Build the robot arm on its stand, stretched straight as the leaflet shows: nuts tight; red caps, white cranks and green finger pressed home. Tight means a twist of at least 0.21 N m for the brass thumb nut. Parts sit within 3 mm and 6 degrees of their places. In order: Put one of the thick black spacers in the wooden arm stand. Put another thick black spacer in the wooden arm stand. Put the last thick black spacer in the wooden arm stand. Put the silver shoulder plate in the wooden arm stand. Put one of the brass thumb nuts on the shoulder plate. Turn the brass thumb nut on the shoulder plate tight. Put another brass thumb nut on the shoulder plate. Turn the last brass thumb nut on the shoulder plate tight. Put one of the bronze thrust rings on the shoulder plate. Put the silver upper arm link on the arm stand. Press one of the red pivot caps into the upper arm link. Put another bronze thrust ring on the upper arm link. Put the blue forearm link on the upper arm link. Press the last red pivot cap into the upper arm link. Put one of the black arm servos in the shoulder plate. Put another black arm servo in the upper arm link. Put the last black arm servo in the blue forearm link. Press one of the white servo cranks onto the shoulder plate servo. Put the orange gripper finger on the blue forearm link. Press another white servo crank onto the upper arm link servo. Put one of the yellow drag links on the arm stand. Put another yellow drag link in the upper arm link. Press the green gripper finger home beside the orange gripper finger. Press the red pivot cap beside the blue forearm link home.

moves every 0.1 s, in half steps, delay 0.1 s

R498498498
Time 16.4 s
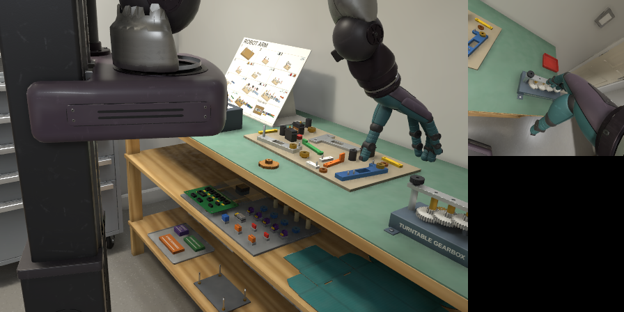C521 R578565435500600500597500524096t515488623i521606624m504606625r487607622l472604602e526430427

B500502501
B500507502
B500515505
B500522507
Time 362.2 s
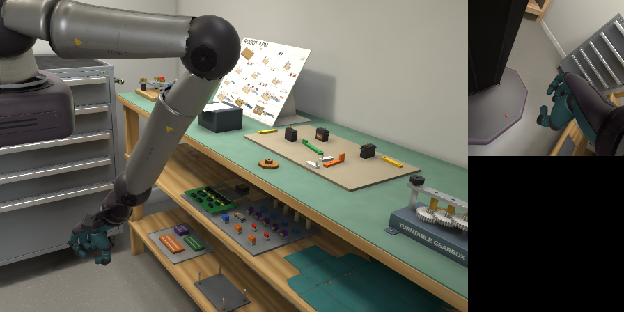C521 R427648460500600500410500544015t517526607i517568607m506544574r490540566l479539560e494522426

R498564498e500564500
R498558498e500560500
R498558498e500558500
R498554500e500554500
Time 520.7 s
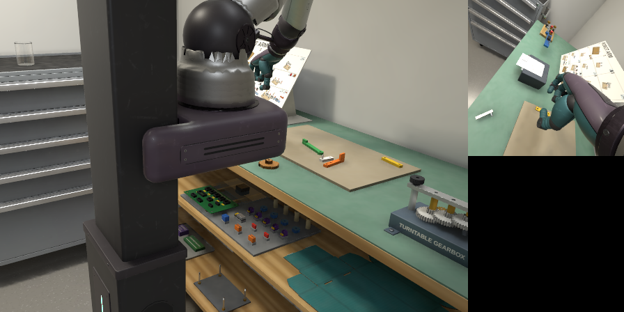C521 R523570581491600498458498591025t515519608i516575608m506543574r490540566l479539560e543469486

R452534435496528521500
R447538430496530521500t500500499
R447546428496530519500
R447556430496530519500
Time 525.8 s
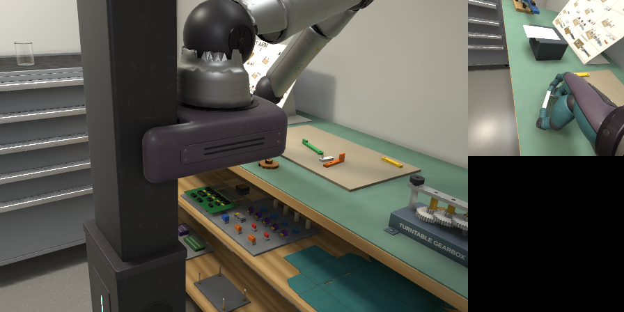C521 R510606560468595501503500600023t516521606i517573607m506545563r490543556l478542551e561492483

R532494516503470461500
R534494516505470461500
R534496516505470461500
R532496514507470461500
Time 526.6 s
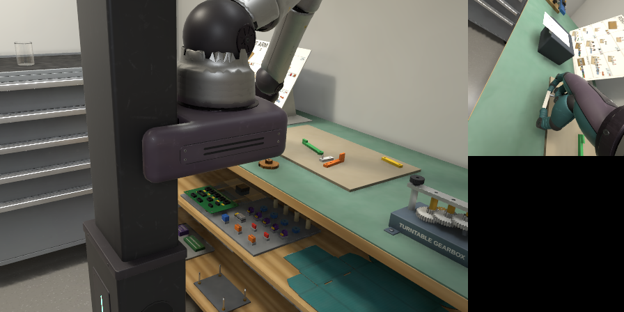C521 R522605566511599504469500595023t516521606i517573607m506545563r490543556l478542550e545480492

R532502514516470466500e512514499
R532502514518470466500
R532502514520470465500
R532502512522470467500
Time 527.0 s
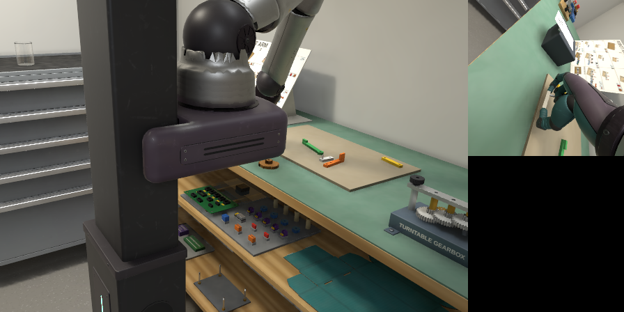C521 R528606569529595515453500588023t516521606i517573607m506545563r490543556l478542550e546482492

R532502512522470467500
R534502512523470469500
R534502514525470469500
R527508511521474475500
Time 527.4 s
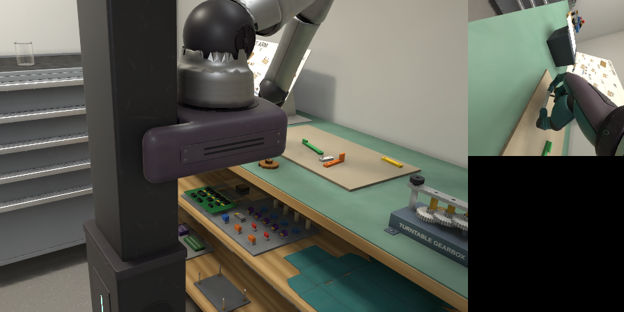C521 R534606573542585532439500579023t516521606i517573607m506545563r490543556l478542550e551486491

R517514506
R508516501507492493500
R502516500
R500510498
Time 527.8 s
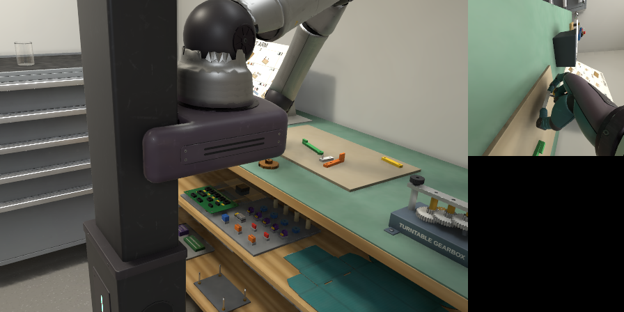C521 R538608575546577544431500572023t516521606i517573607m506545563r490543556l478542550e556492489

hold
hold
hold
Rt501505499i500495498
Rt500502500i500498500
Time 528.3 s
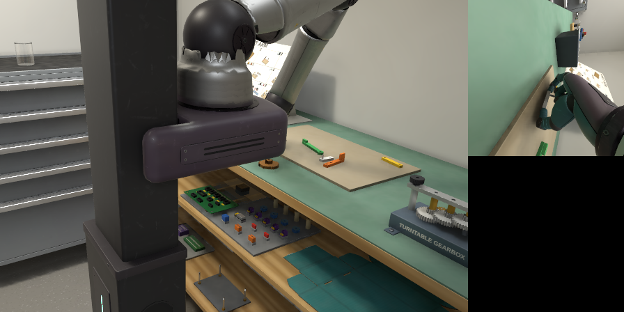C521 R538609575546576545430500572023t516521606i517573607m506545563r490543556l478542550e556494489

Rt500499500i500501500
Rt498497500i500503500
Rt498496500i500504499
Ri500503500
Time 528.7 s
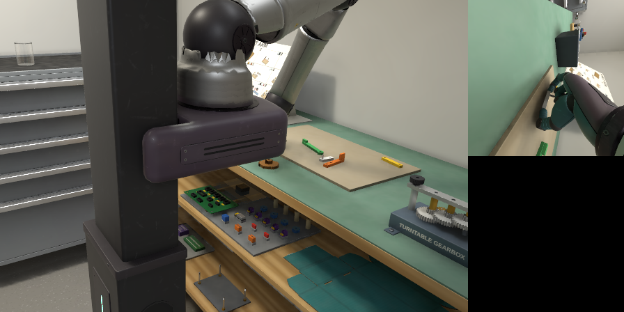C521 R538609575546576545430500572026t516519607i517575608m506545563r490543556l478542550e556494489

Rt501498500m500499503r500499502l500499502
Rm500500506r500499504l500499503
Rm500500506r500497505l501498506
Ri499500500m500500506r500499506l501499503
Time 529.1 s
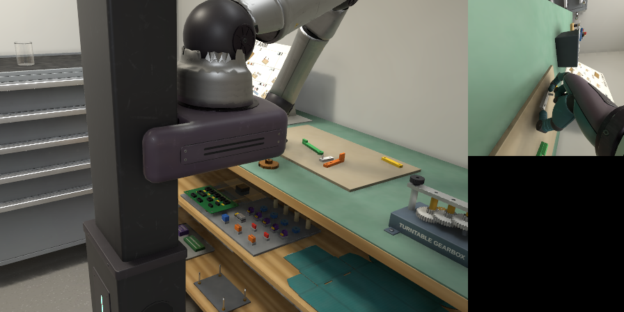C521 R538609575546577545430500572030t516516607i517578608m506544566r490542558l478541552e556494489

Rm500499505r500500504
R500494498m500499504r500500504l500500502
R500488498498500502500r500500502
R500476498493500509500r500500502
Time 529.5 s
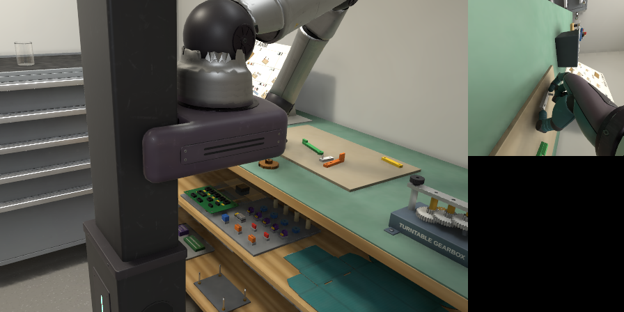C521 R538609575546576545430500572030t516516607i516578608m506544573r490541564l478540556e556494489

R500468498484500518500m500500501l500500502
R502462498477500525500
R502460500469500530500
R502462500468500534500
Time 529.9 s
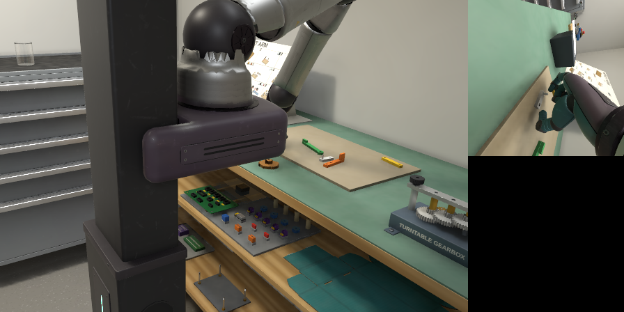C521 R538605575540583539430500572030t516516607i516578608m506544574r490541566l478540559e558491486

R502464500466500536500l501499501
R502470498466500536500
R500474498466500536500e511518495
R500478498466500536500
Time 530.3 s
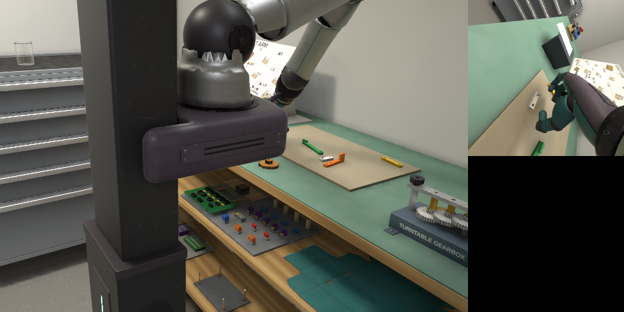C521 R538601574523595522430500572030t516516607i516578608m506544574r490541566l479539560e562490482

R500482498468500534500
R500488498477500525500
hold
hold
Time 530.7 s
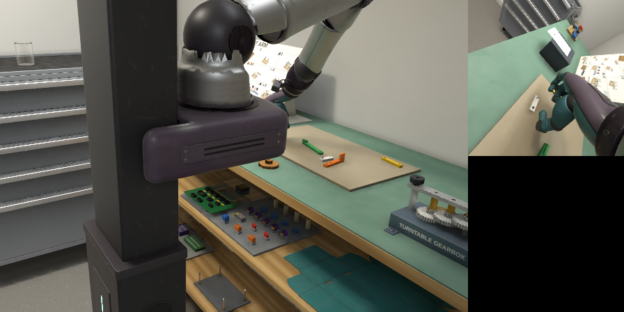C521 R537598574505600505430500572030t516516607i516578608m506544574r490541566l479539560e562494483

R500496496498500502500
hold
R500498498
hold
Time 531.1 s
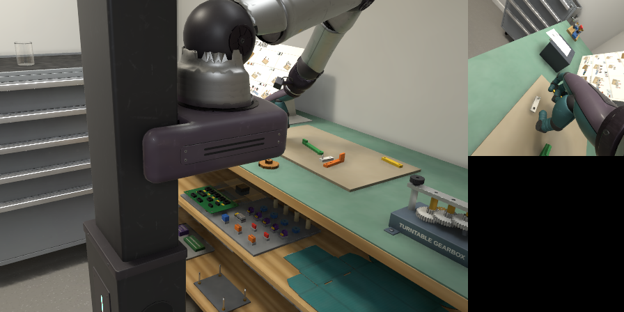C521 R537598574502600503430500572030t516516607i516578608m506544574r490541566l479539560e562494483

R500498498500506500500t501512499i501488500
R500498496500516500500
R502496496500526500500i501490500
R501496494500536502500t500498500i500500499
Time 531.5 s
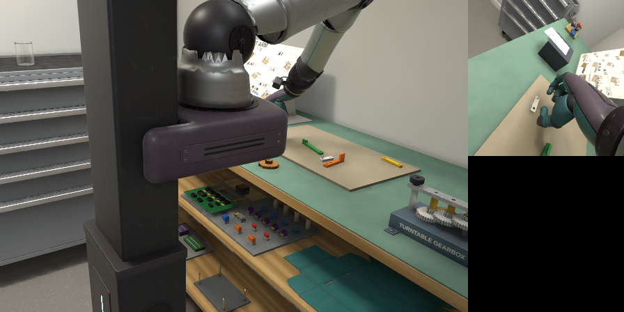C521 R537598574502600502434500575014t517526606i517568608m506544574r490541566l479539560e562494483

R501496494500544502500i500498500
R501496494500548502500t500497501i500499500
R501496494500548502500t500498499i501495499m500500499r500500499l500500499
R501496494500548500500t501504500i500499500m500500501r500500501l500501500
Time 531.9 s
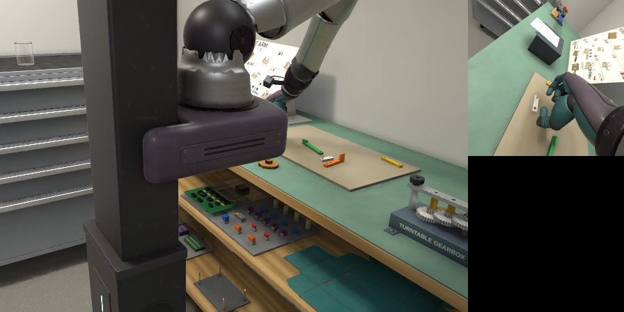C521 R537598573502600502454499589016t517524607i517566608m506544574r490541566l479539560e559488483

R503496494500548500500t501505500m500500501l500501500
R501496494500548500500m500500501r500500501l500500501
R501496494502550500500t500499500i500499500
R502496496502550500500t500501499i501496499m500500498r500500498l500500499
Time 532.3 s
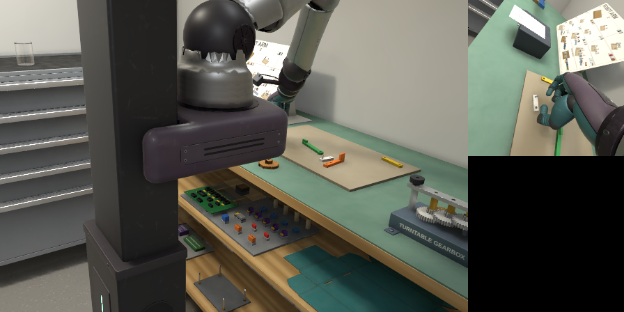C521 R538597573501600501479499598011t518528607i517565608m506543575r490540567l478539560e552481486

R504496496500548500500t500500499i500499500m500500499r500500499l500500499
R503496494500548500500t500504499i500498499m500500499r500500499
R503496494500548500500t500501501i499502501m500500501r500500501
R501498494500548500500l501500501
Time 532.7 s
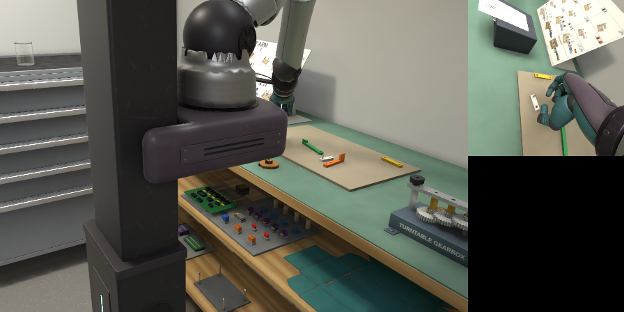C521 R538597572501600501507499600009t518529606i518563607m506543573r490540565l478539559e540474492

R501498494500550500500
R503498494500550500500i500501500
R504496496500550500500
R504496496500548500500
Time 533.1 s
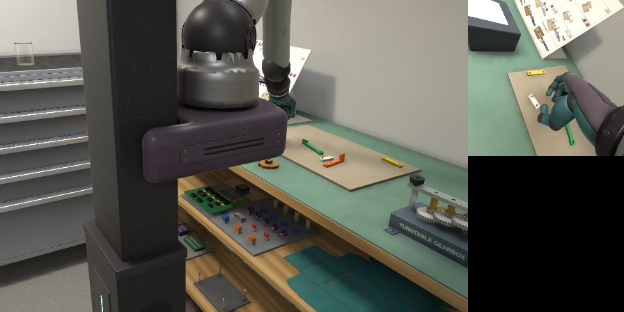C521 R538597571500600500534499594010t517529607i517565608m506543574r490540566l479539560e524471498

R502496496500548500500
R501498494498548500500
R502496496500544498500
R500494498500538498500
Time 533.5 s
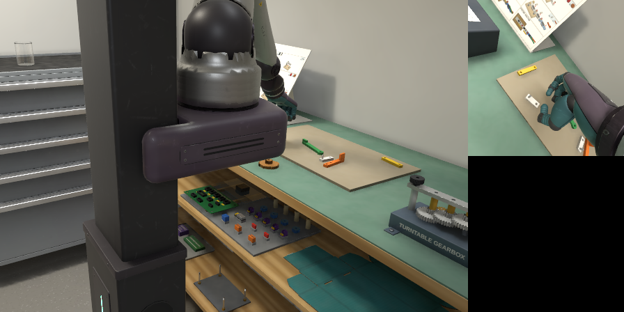C521 R539598570499600500558501581010t517529607i518565608m506543574r490540566l479539560e502472504

R500494498500526498500
R500494498500516500500
hold
hold
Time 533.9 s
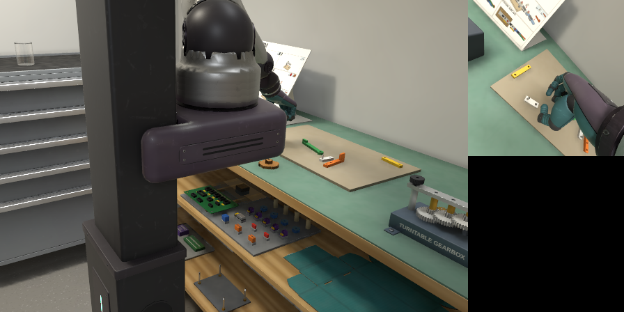C521 R539597571500600500570500572010t517529607i518565608m506543574r490540566l479539560e482479506

hold
hold
R500522498
R502544498
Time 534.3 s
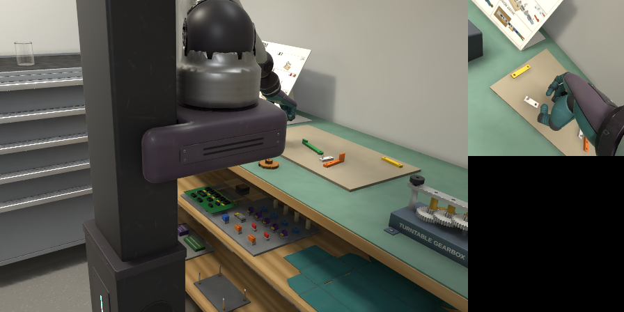C521 R539597571500600500570500571010t517529607i518565608m506543574r490540566l479539560e480480506

R502558496500502500500
R502556496
R500550496
R500544498
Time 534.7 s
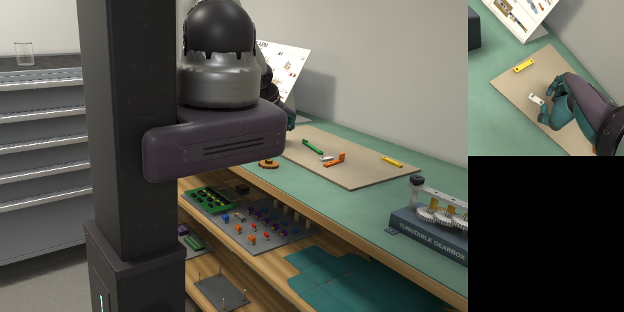C521 R539606571500600499571501571010t517529607i518565608m506543574r490540566l479539560e483485509

R500530496
hold
hold
hold
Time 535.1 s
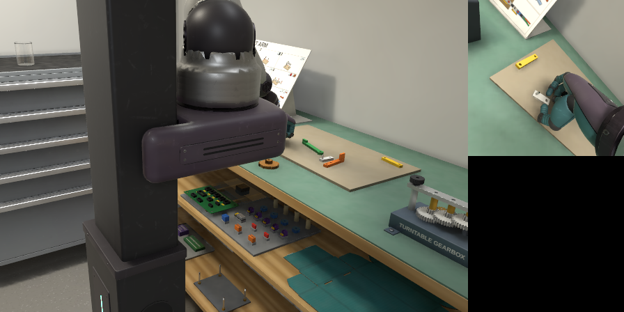C521 R539610571500600500571500571010t517529607i518565608m506543574r490540566l479539560e485488510

Rt500505500i501495500
hold
Ri500495500
Ri500495500
Rt500499500i500499500
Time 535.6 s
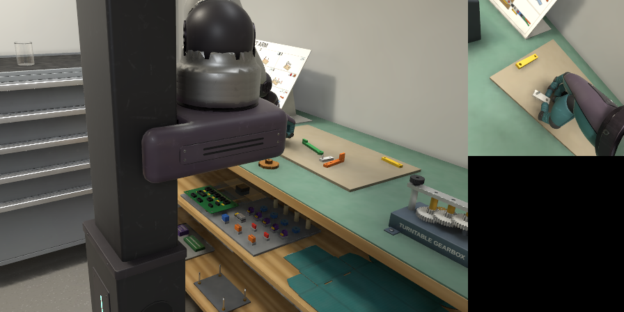C521 R539610571500600500571500571004t517533607i518561608m506543574r490540566l479539560e485488510

Rt500499498i500498498m500500499r500500499l500500499
Rt501502497i501496497m500500497r500500497l500500497
hold
Rt500504499m500500497r500500497l501500497
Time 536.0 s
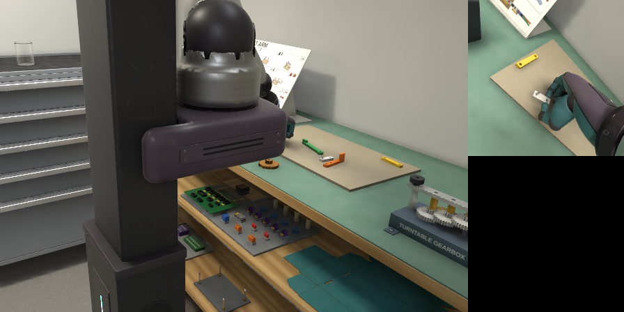C521 R539611571500600500571500571003t518533605i518559607m506543572r490540564l479539558e485488510

Ri501496499m500500497r500500497l501501498
Rm500500497r500500497l501501498
Ri500495499m500500497r500500497l500500498
Rt500504498i500495498m500500497r500500497l500500498
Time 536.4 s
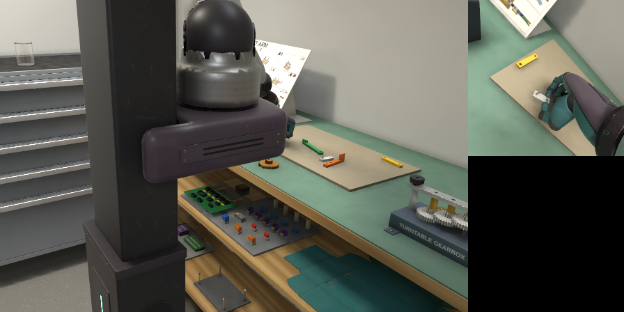C521 R539611571500600500571500571002t518534606i519559608m506543569r490540561l479540555e485488510

hold
Rm500500497r500501497l500501498
R500496498
R500492498
R500486498t500504499m500501498r499501499l500501499
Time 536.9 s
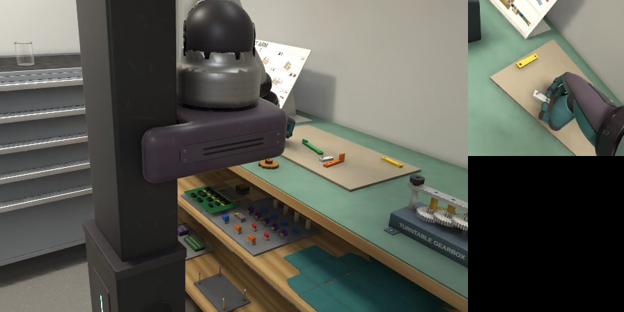C521 R539610571500600500571500571002t518534606i518559608m506543565r490541557l479541552e485488510

R500480498
R500474496
R502472496m500501500r500501499l500500499
R502476496
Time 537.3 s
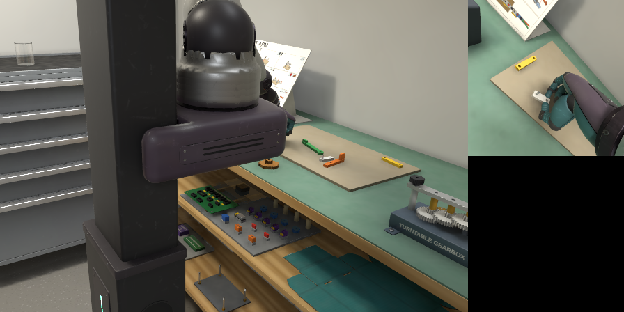C521 R539608571500600500571500571003t517534606i518559608m506544563r490542557l478542551e484487510

R500484496
hold
R500496498
hold
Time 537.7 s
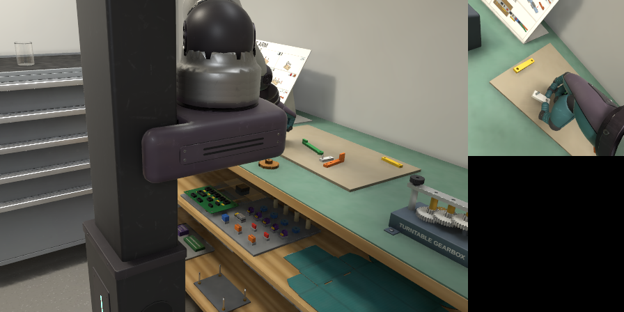C521 R539605571500600500571500571003t517534606i518559608m506545563r490542556l478542551e483485509

hold
hold
R500484496
R500466496
R500436498
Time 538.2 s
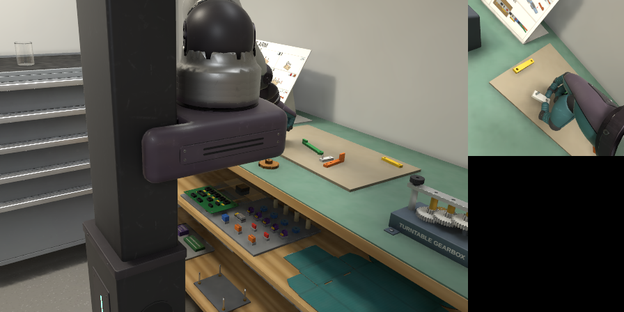C521 R539604571500600500571500571003t517534606i518559608m506545563r490542556l478542551e483485509

R500410498e453462473
R500388498
R496374498500498500500
R491370505500490500500
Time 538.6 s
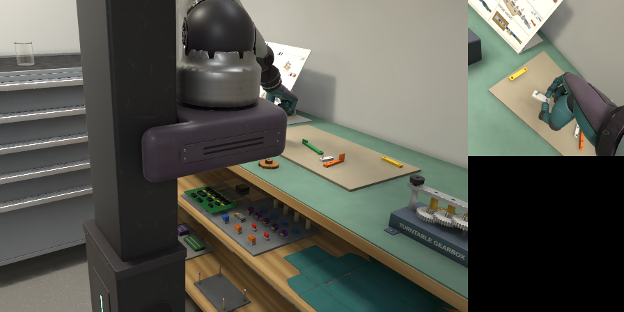C521 R539590571500600500571500571003t517534606i518559608m506545563r490542556l478542551e477478505

R483376510500480500500
R474400517500468500500
R468428522500460500500
R465456526500456500500
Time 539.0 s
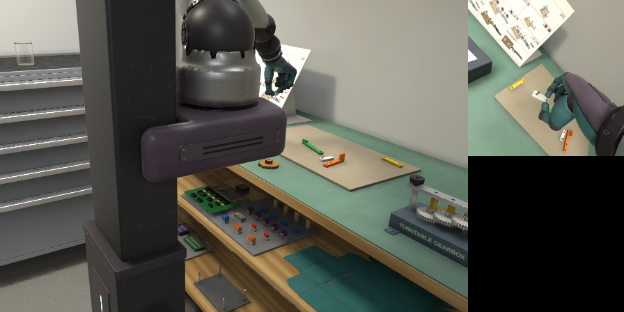C521 R536572573500600500562500579003t517534606i518559608m506545563r490542556l478542551e475467497

R461474531500454500500
R461486531500454500500e563474490
R461492531502454500500
R461494529502454500500
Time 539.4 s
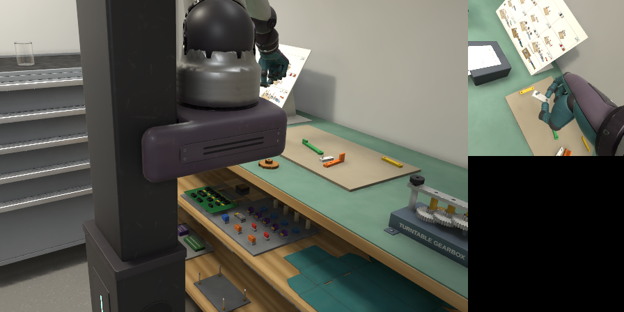C521 R530568578500600499540501592003t517534606i518559608m506545563r490542556l478542551e485460494

R461494529502456500500
R467496524500462502500
R472496519500470502500
R483498510500480502500
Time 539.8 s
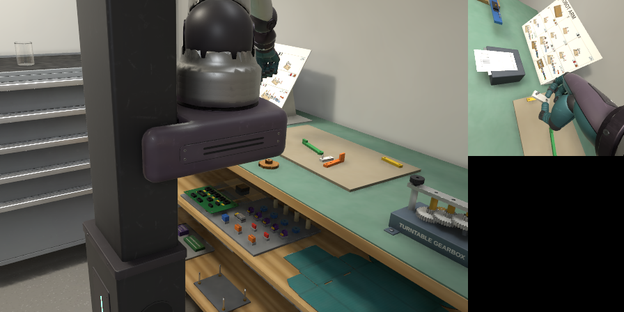C521 R525567583500600500517500599003t517534606i518559608m506545563r490542556l478542551e495458494

hold
hold
R500498498502500500500
hold
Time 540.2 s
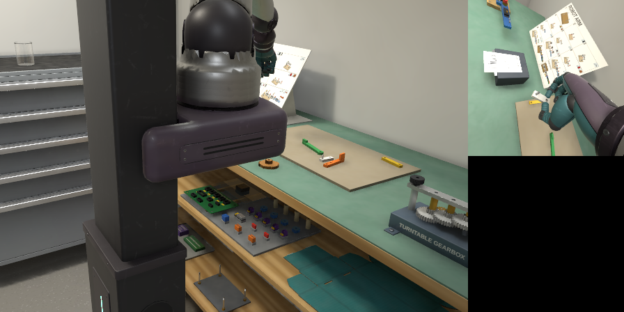C521 R523567584500600500511500599003t517534606i518559608m506545563r490542556l478542551e499458494

hold
hold
B500501500
B500506500
B500512500
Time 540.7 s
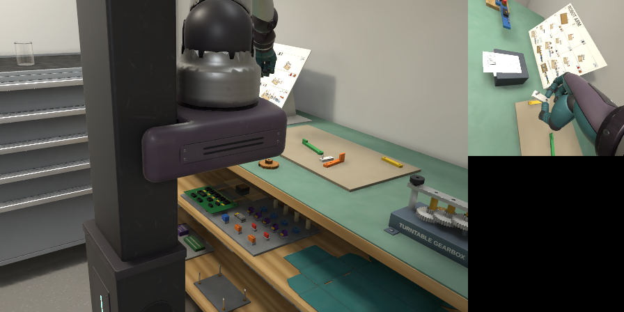C521 R523567585500600500511500599003t517534606i518559608m506545563r490542556l478542551e499458494

B500518500
B500524500
B500530500
B500536500
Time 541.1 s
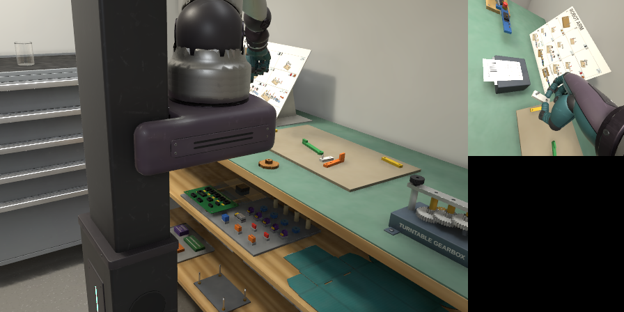C521 R518567592500600500511500599003t517534606i518559608m506545563r490542556l478542551e495458500

B500541500
Rt501503499i501494497r500501500 B499546500
B499550500
B500553500
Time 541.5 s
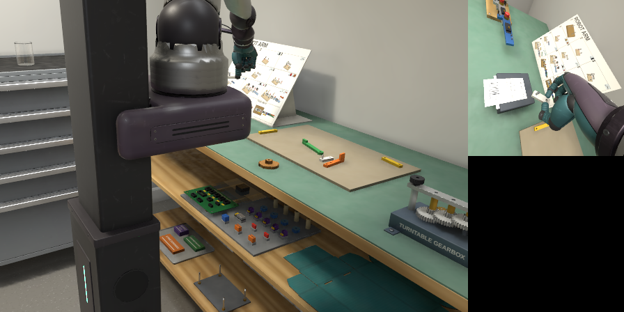C521 R508567607500600500511500599003t518533606i518558608m506545563r490543556l478542551e485458514

B500557500
B499560500
B499562500
B500563500
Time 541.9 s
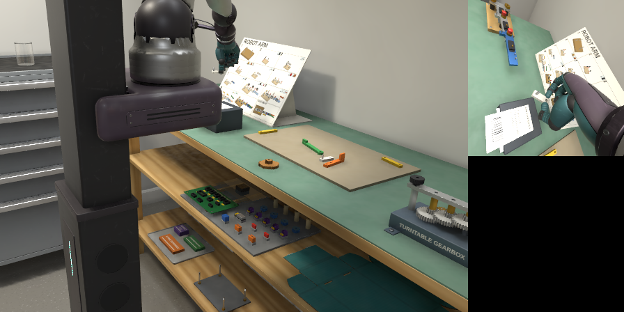C521 R494567628500600500511500599003t518533607i518558608m506545563r490543556l478542551e471458534

B500565500
B500565500
B500565500
B499564500
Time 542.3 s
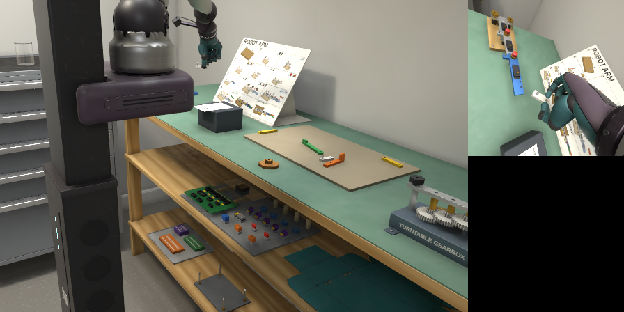C521 R478567651500600500511500599003t518533607i518558608m506545563r490543556l478542551e455458557

B499563500
B500561501
B500559501
B500555500
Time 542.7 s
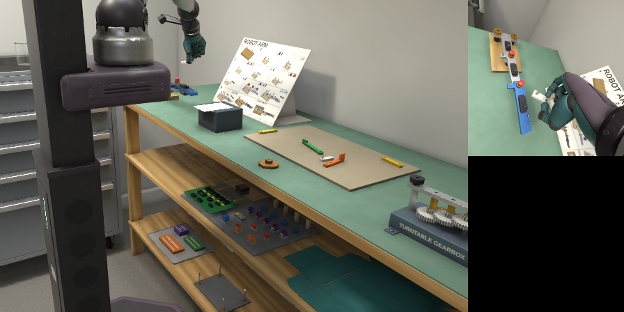C521 R462567674500600500511500599003t518533607i518558608m506545563r490543556l478542551e440458580

B500552499
B499548500
B499543500
B500537500
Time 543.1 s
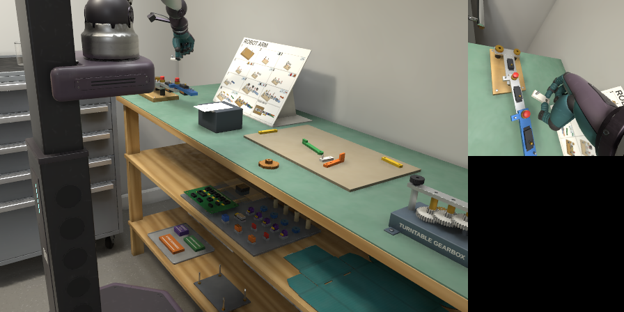C521 R450567692500600500511500599003t518533607i518558608m506545563r490543556l478542551e427458599

B500532500
B500527500
B500522500
B500515500
